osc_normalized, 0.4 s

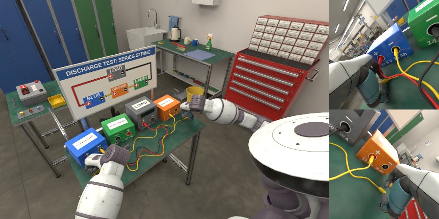R 745 -339 829, -3 -29 -96, 96 -26 5, 8, tips 24 38 133, 26 79 135, 9 54 93. L 776 319 802, 8 20 -98, -87 -47 -17, 6, tips 24 -40 133, 26 -77 134, 9 -55 92. Base. Camera 207 376 1571, 58 -54 -61, -67 -74 1

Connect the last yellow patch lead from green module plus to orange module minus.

[0.000, 0.000, 0.000, 0.000, 0.000, 0.000, 0.86, 0.000, 0.000, 0.000, 0.000, 0.000, 0.000, 0.000, 0.000, 0.000, -0.171, -0.014, 0.000, 0.024, 0.075, -0.081, 1.00, 0.007, -0.039, -0.014, 0.007, 0.035, -0.010, 0.005, 0.004, -0.023, 0.000, 0.000, 0.000]
